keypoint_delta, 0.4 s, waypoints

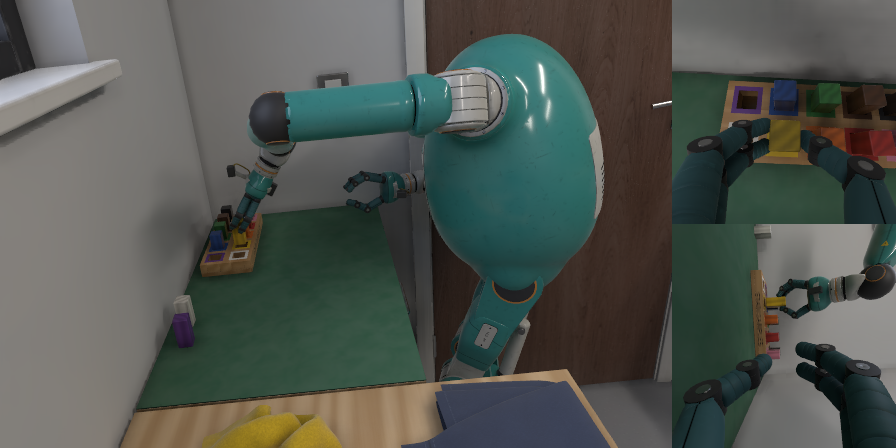R -9 526 1354, -95 -2 -30, 2 -100 0, 23, tips 0 -20 146, 12 19 147, -12 20 147. L -290 520 1218, -55 83 -2, -4 0 100, 23, tips 0 21 145, 12 -19 146, -12 -19 147. Base. Camera 1415, -4 41 91, 100 10 0

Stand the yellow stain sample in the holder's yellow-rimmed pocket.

R500501500500503500501494500t500499501i500500500m500500500 L501504496502501490500501519t500487495i500510497m500510497 B501500500
